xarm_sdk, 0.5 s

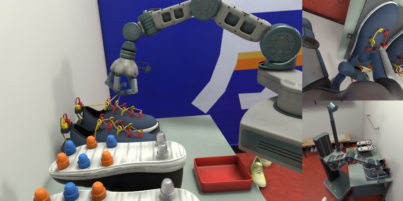R 650 234 129, 10 31 -95, -44 87 24, 84, tips 0 -126 136, 8 0 130, 0 -24 99, -7 0 130. Base. Camera -122 708 433, 72 -60 -34, -66 -75 -7
arm.set_servo_cartesian([649.9, 233.8, 128.7, 165.8, 12.6, -156.5])
arm.set_gripper_position(445)
arm.move_thumb(0.0, -126.4, 135.6)
arm.move_index(7.5, 0.0, 129.8)
arm.move_middle(0.0, -23.6, 98.6)
arm.move_ring(-7.4, 0.0, 129.7)
base.move(0.0, 0.0, 0.0)

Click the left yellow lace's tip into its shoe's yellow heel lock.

arm.set_servo_cartesian([657.5, 220.0, 124.7, 165.6, 13.2, -157.0])
arm.set_gripper_position(447)
arm.move_thumb(0.0, -126.6, 135.4)
arm.move_index(-0.4, 0.0, 123.0)
arm.move_middle(0.0, -23.7, 98.4)
arm.move_ring(-0.1, 0.0, 123.1)
